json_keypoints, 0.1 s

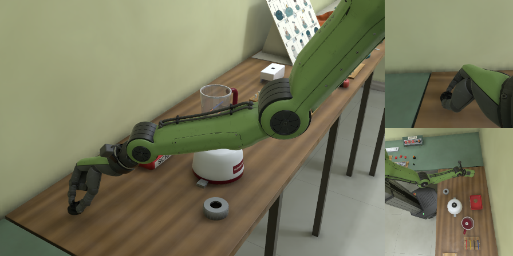R 661 -232 47, 40 39 -83, 70 -72 0, 11, tips 15 27 124, 16 63 125, 6 45 63, -10 42 56. Base. Camera 359 520 656, 5 -87 -48, -100 -6 0
{"arm": {"points": [612.8, -278.1, 147.0, 649.9, -220.4, 47.4, 671.6, -242.7, 47.4], "thumb": [15.1, 27.5, 124.0], "index": [15.6, 62.5, 125.1], "middle": [6.3, 44.7, 62.9], "ring": [-9.8, 42.3, 56.3]}, "base": [0.0, 0.0, 0.000]}

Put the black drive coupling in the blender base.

{"arm": {"points": [600.1, -284.7, 191.9, 642.4, -232.0, 92.3, 656.0, -246.7, 92.3], "thumb": [15.3, 31.8, 123.9], "index": [15.7, 58.6, 124.3], "middle": [6.3, 44.7, 65.9], "ring": [-9.8, 42.9, 57.6]}}
